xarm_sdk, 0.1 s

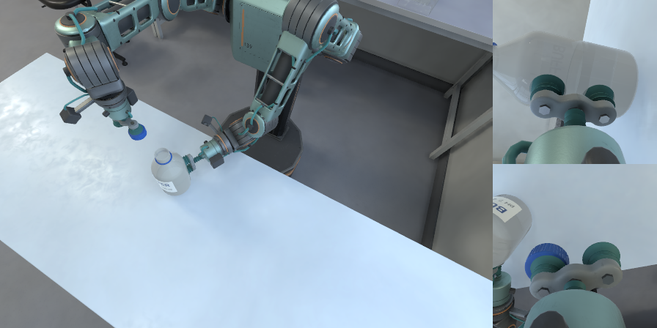R 685 -93 1073, -1 -2 -100, 5 -100 2, 0. L 666 43 975, 90 -43 -9, -8 4 -100, 0. Camera 887 325 1589, -45 -20 -87, -49 87 5
right.set_servo_cartesian([684.5, -93.3, 1072.8, 178.9, 0.4, 2.6])
right.set_gripper_position(0)
left.set_servo_cartesian([666.0, 42.9, 975.3, -95.0, 0.0, -115.6])
left.set_gripper_position(0)

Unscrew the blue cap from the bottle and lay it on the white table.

right.set_servo_cartesian([684.4, -93.1, 1021.9, 177.5, -0.1, 2.4])
left.set_servo_cartesian([678.7, 96.9, 975.3, -95.0, 0.0, -113.1])
